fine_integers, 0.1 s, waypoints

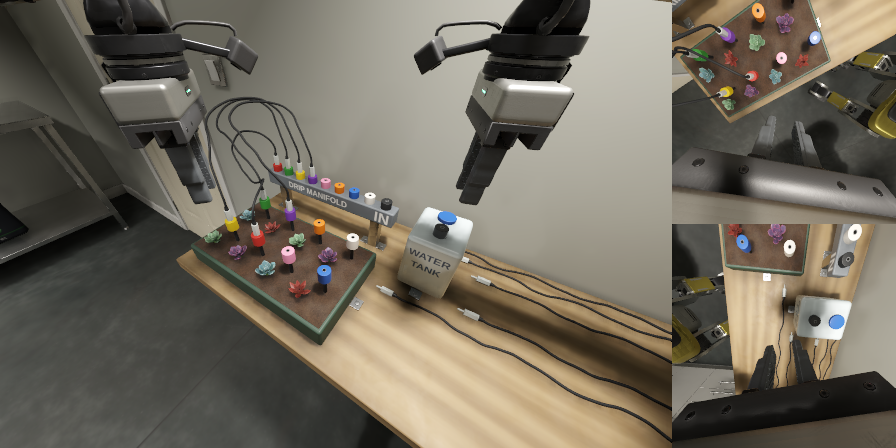R 381 -168 283, 0 1 -100, 97 -26 0, 24. L 383 172 283, 0 -1 -100, -97 -26 0, 24. Base. Head 0 40. Camera 125 1 438, 77 0 -64, 0 -100 0
38148,-16838,28308,-24875,-19044,-177,2416,38285,17202,28290,24846,-19043,126,2416,0,0,0,18,6994

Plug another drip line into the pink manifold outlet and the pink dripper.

38196,-16859,28283,-24874,-18979,-332,2467,38335,17119,28279,24886,-19011,143,2416,0,1,-259,30,6997
